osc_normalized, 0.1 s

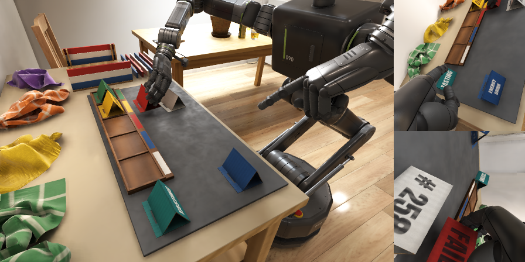R 606 -180 806, 72 -1 -70, -1 100 -2, 87, tips 15 -2 125, 21 101 126, 4 100 125, -12 96 122, -27 93 108. L 463 330 948, -7 6 -100, -76 64 9, 0, tips 26 -83 87, 27 -144 97, 5 -40 64, -10 -38 58, -21 -38 54. Base. Camera 812 517 1162, -40 -71 -58, -88 48 2

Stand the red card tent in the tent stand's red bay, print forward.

[0.064, 0.114, 0.003, 0.000, 0.000, 0.000, -0.53, 0.000, 0.000, 0.000, 0.000, 0.000, 0.000, 0.000, 0.000, 0.000, 0.000, 0.000, 0.000, 0.000, 0.000, 0.000, 0.002, 0.001, -0.001, 0.000, 0.000, 0.000, 1.00, 0.000, 0.000, 0.000, 0.000, 0.000, 0.000, 0.000, 0.000, 0.000, 0.000, 0.000, 0.000, 0.000, 0.000, 0.000, 0.000, 0.000, 0.000]
